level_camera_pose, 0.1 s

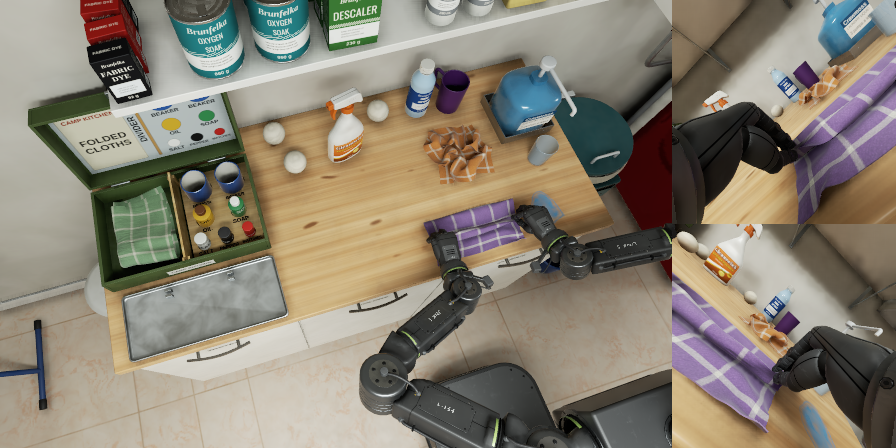R 493 1141 471, -22 85 48, -35 -53 77, 0, tips 10 32 105, 18 40 105, 2 41 105, -11 38 102, -24 40 92. L 287 1141 409, -9 85 52, 14 52 -84, 0, tips 14 -28 104, 18 -40 105, 7 -41 106, -10 -39 103, -23 -39 91. Base. Camera 2077, 1 93 37, 100 -1 0
R623785368478585548465447577000t500500500i500500500m500500500r500500500l500500500 L572785352491585552514552416000t500500500i500500500m500500500r500500500l500500500 B500500500

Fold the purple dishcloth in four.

R624786367476584549465445576000t505528487i498485493m503493496r500501500 L572786351492584553513554417000t502475489i498516492m497509495l500499500
